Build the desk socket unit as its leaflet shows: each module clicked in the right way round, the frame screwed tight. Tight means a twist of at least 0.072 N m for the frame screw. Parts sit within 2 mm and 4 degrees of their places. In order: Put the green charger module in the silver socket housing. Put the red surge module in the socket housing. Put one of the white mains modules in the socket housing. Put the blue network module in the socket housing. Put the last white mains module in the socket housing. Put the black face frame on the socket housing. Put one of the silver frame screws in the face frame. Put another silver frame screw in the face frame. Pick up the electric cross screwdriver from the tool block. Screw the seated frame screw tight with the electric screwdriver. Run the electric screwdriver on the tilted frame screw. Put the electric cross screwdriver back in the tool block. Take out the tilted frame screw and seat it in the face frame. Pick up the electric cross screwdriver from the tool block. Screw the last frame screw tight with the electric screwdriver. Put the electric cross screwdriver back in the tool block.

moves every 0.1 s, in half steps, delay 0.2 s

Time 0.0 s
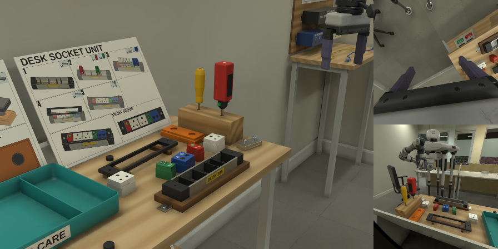C521 R599560513500600500414500449110e673532555

hold
B500501500
B499505500
B498511500
B497517500
B496522500
B494527500
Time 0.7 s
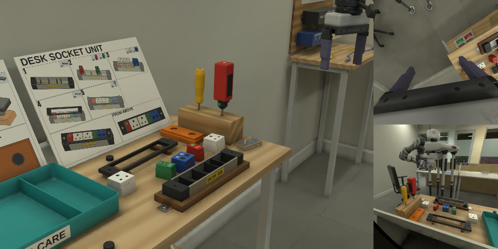C521 R597560511500600500414500449110e670532553

B493531500
B493535500
B493538500
B492541500
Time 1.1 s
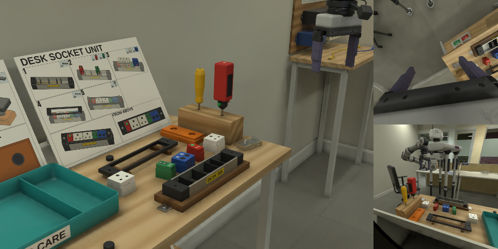C521 R589560503500600500414500449110e660532544

B491543500
B491545500
B491545500
B491545500
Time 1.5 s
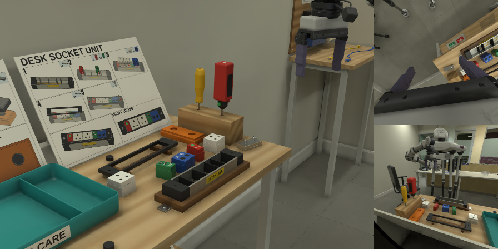C521 R576560492500600500414500449110e647532532

B491544500
B492543499
B492541499
B493539500
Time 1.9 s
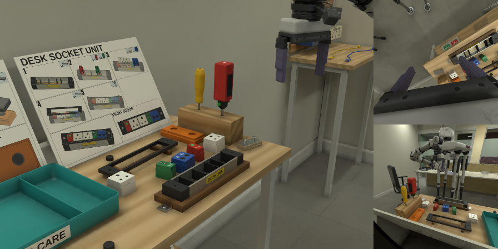C521 R562560479500600500414500449110e633532520

B493535500
B494531500
B494526500
B495522500
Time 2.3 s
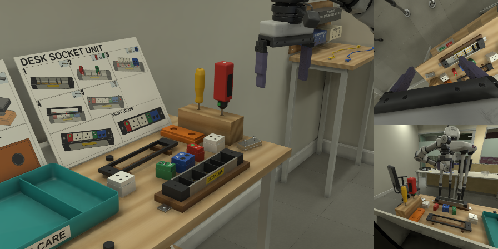C521 R550560469500600500414500449110e622532510

B497517500
B498511500
B499505500
hold
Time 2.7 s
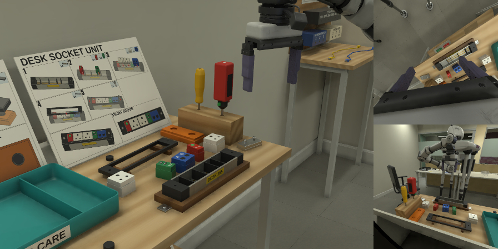C521 R544560463500600500414500449110e617532505

hold
hold
hold
R485512504500508500460
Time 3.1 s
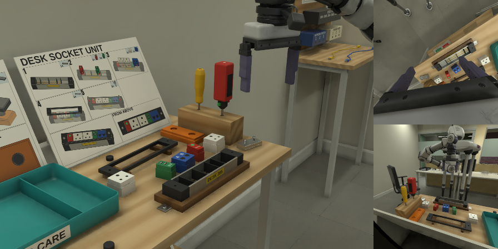C521 R543560463500600500414500450110e617532505

R467526507500518500460
R439548515500532500460
R418564520500544500500
R401576526502552502500
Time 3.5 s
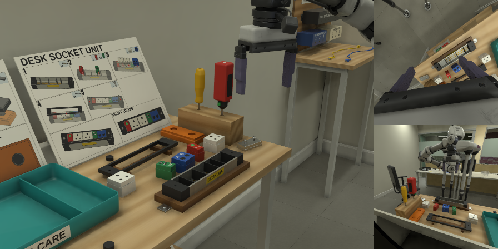C521 R539564464501600499410500457110e613532505

R395580527502556502465
R393584527502558502500
R393584527500558502500
R393584527502558502500
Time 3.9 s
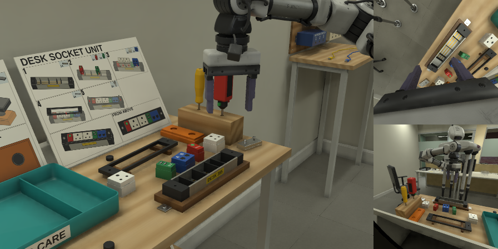C521 R519579469501600500400501492062e598533504

R395582527502556502500
R408576523501548504500
R427568518499538504500
R454550512500524502500
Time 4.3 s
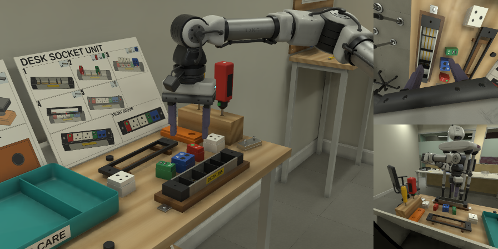C521 R498596475501600500405501532062e582539501

R477532505502512502500
R494514501502504502500
hold
R500500502
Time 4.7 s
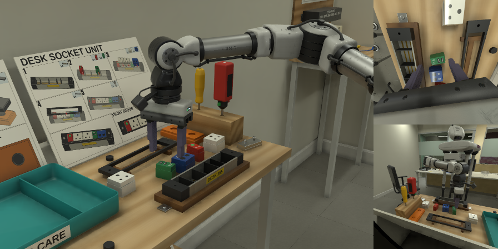C521 R490606477500600500411500546062e577543500

hold
hold
hold
R500508502
R499518504
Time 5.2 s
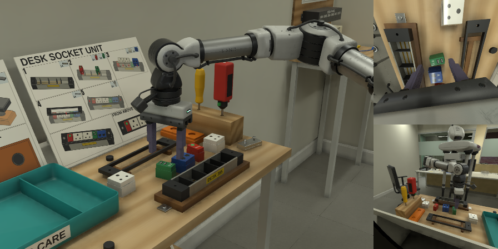C521 R490606477500600500411500546062e577543500

R497532508
R497538508
R499534506
R500522502
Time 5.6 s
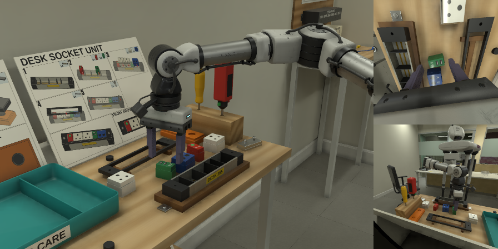C521 R489611478500600500411500546062e576546500

R500510502
hold
hold
R500500500500500500468
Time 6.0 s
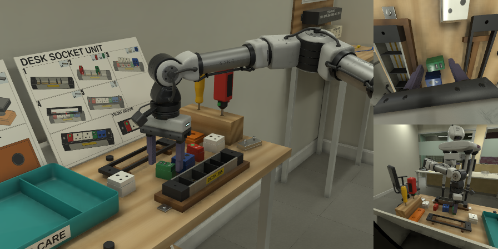C521 R489614478500600500411500546062e576547501

hold
hold
hold
hold
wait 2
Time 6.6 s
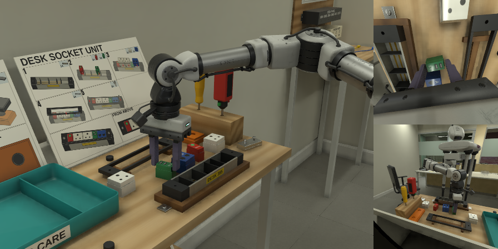C521 R489614478500600500411500546040e576547501

hold
R502482500
R506460499
R524436499500506500500
R550428501498510500500
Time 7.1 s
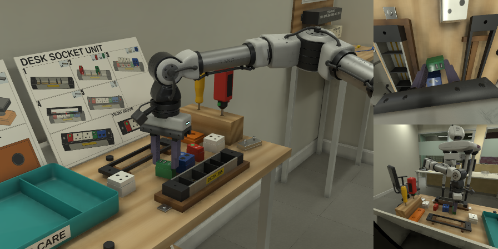C521 R490611478500600500411500546040e577545501

R585440502498518500500
R611462502500522498500
R611486502500522498500
R593502501498518498500
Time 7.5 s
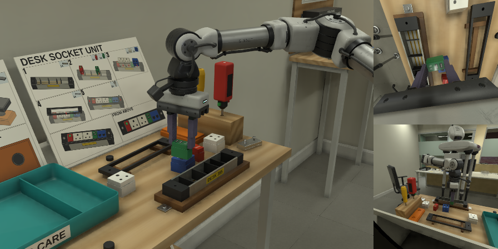C521 R505599479499600500417499555040e592537504

R559514500498512498500
R528514500
R508510499500502500500
R502504500
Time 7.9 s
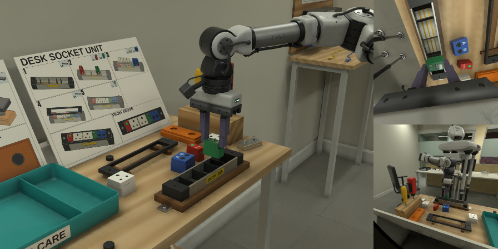C521 R518600479500600500422500563040e604536506

hold
hold
hold
R500508500
R500518500
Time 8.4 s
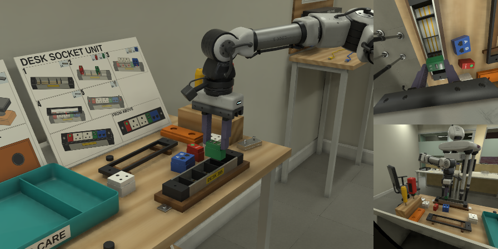C521 R519600479500600500422500563040e604536506

R500526500500502500500
R500528500
R500524500
R500520500
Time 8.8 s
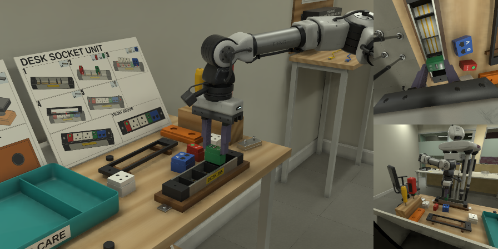C521 R518605479500600500423500563040e604538506

hold
hold
hold
R500510500
R500516500
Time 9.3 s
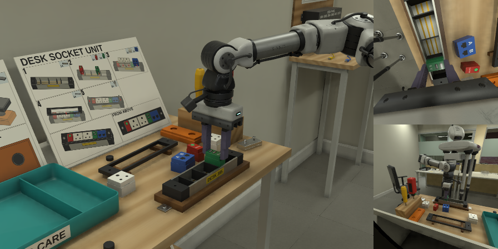C521 R518607479500600500423500564040e604539507

R500524500
R500528500
R500530500
R500530500
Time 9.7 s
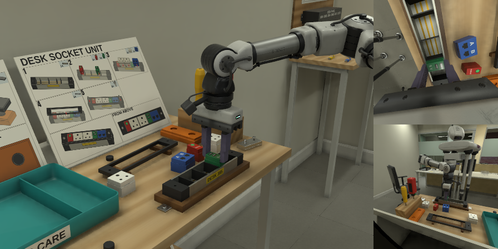C521 R519609479499600500423499564040e603540507

hold
hold
R502510500
R502502500498500500514
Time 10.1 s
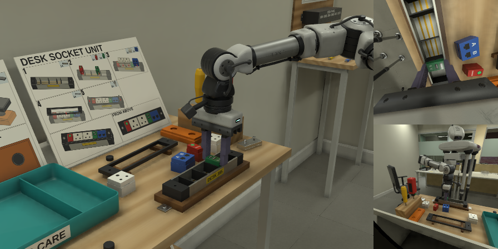C521 R518611479500600500423500564040e603541507

hold
R500500500
hold
R500500500
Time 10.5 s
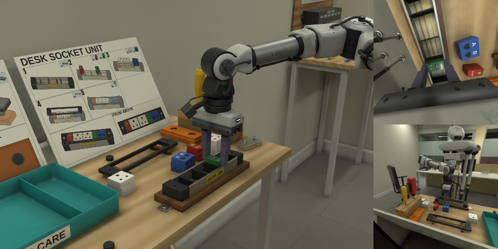C521 R519611479500600499423500564047e604541507

hold
R500498500
R500484500
R500464502
R494442513500502500500
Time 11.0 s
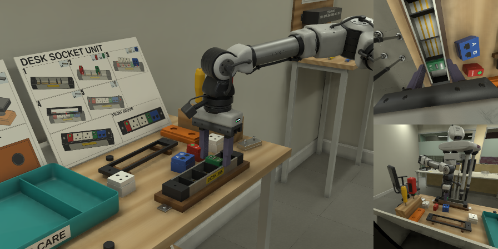C521 R519610479500600499423500564054e604541507

R487432531500504498508
R475446561500508500500
R465470586500512500500
R459498599500514500500
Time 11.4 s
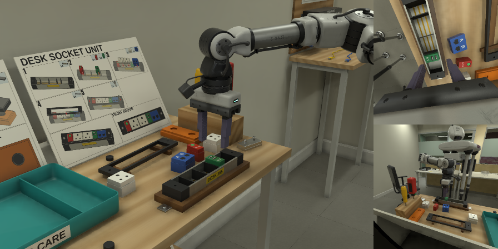C521 R516598485500600500425500566054e604536506

R460518593502514500500
R474542569502510500500
R484556542502506500500
R493550517
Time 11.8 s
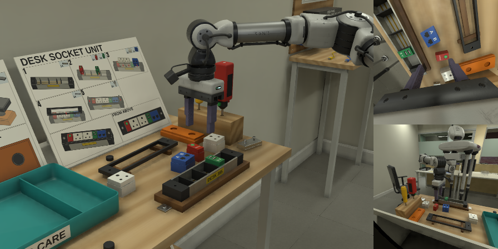C521 R509600503500600500431500572062e599540506

R497532506
R500514500
R500506500
hold
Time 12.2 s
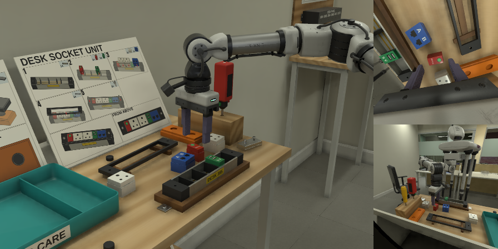C521 R508608505500600500432500573062e598543507

hold
hold
R500514498
R498528498
R498536498
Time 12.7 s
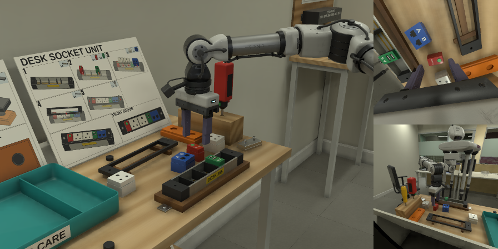C521 R508609505500600500432500573062e598544507

R498530498
R500518498
hold
hold
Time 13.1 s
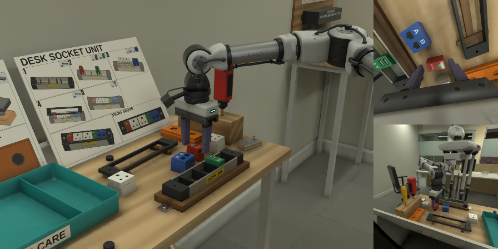C521 R508615505500600500432500573062e597547508

R500500502500498500469
hold
R500500500500500500500
hold
hold
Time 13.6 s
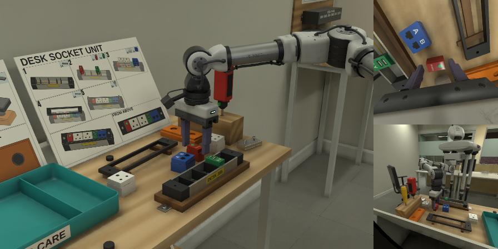C521 R508615505500600500431500572062e597547508

hold
hold
hold
R500484500
R499464496
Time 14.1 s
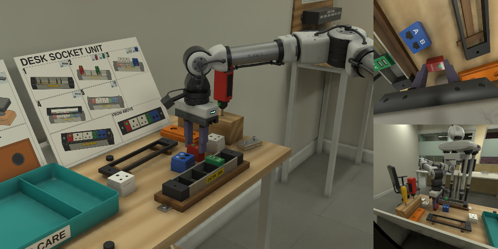C521 R508615505500600500431500573040e597547508

R497442481500498500500
R494430459
R488434428500494500500
R484446401500492500500
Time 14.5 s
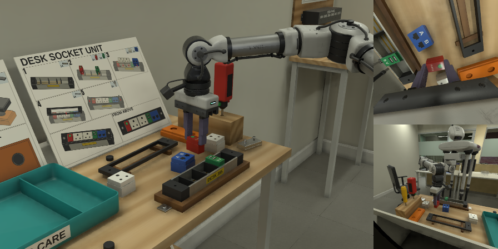C521 R507604501500600500431500572040e597541506

R482462386500492500500
R481476380498492500500
R480494376498490500500
R479508380498490500500
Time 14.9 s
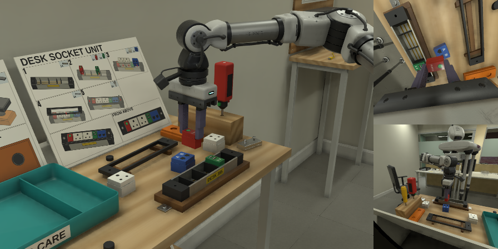C521 R504596479500600500427500568040e590535503

R483518396500492500500
R487524419
R493522452500498500500
R497516477498498500500
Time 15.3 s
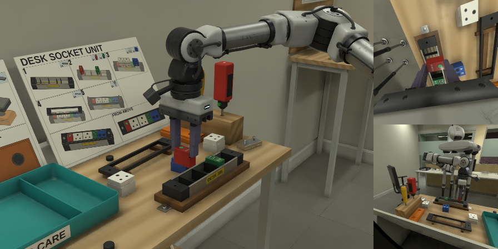C521 R500599458500600501423500564040e580535499

R499508494
hold
hold
hold
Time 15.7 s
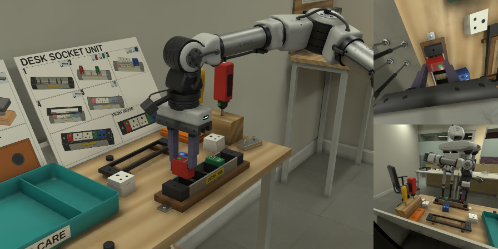C521 R499601455500600500423500563040e578536498

hold
R500508500
R502516500
R502526500502498500500
R500528500
R500524500
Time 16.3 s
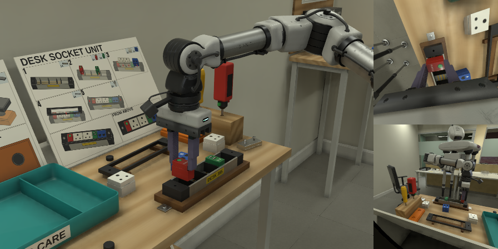C521 R500603455500600500423500563040e578537499

R500522500
hold
hold
hold
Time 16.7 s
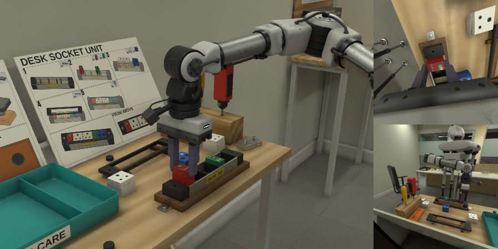C521 R500607455500600500422500563040e577539499

R498506500
R498512500
R498520500
R500526500
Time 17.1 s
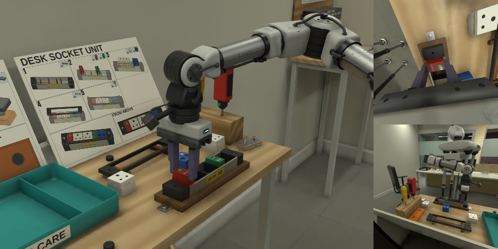C521 R500608455500600501422500563040e577539499

R500528500
R500530500
hold
hold
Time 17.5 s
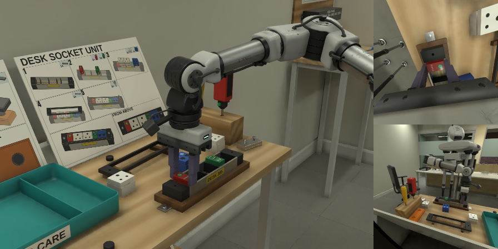C521 R500611455500600501422500563040e577540499

R498510500
R500502500500500500514
hold
hold
hold
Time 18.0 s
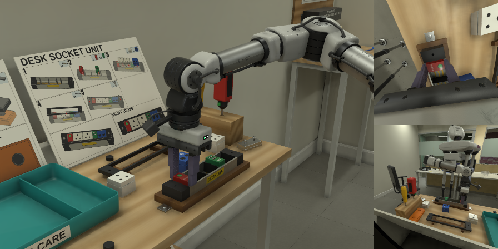C521 R500611455500600500422500563040e577540499

hold
R498500500
R498496500
R500484500
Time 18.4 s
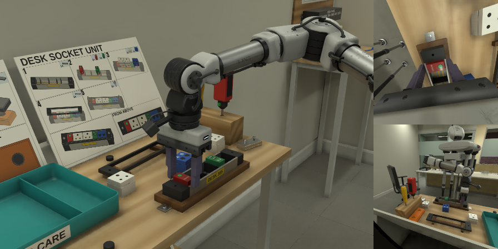C521 R500611455500600500422500563054e577540499

R498468500
R490446503
R477432503
R450440509500498500500
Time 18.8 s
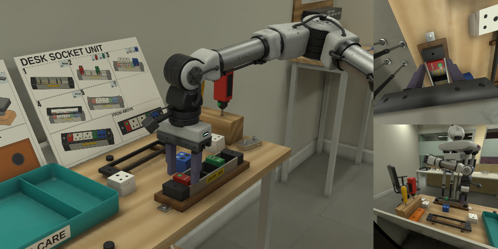C521 R499607455500600500422500563054e577538498

R421460513500496500508
R396482517500496500500
R388498520500496500500
R394514519500496500500
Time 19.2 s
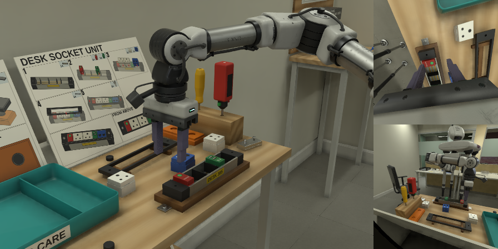C521 R487596457500600500421500561054e567536492

R409530515500496500500
R438544511
R467554507502498502500
R487546504
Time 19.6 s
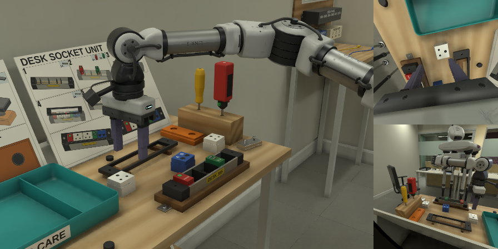C521 R467600461501600500420501559062e553543483

R496530501
R498512500
hold
R500502500
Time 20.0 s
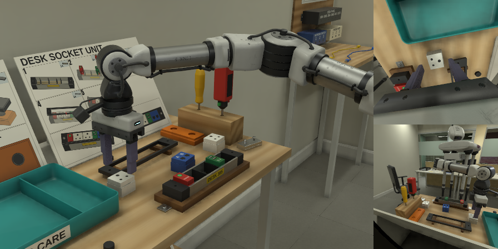C521 R464608461500600500419500559062e552546483

hold
hold
hold
R502514500
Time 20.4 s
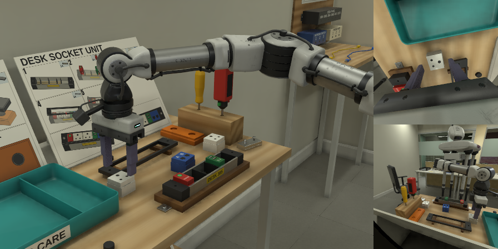C521 R464608461500600500419500559062e552546483

R502526502
R502534502
R502528500
R502518500
hold
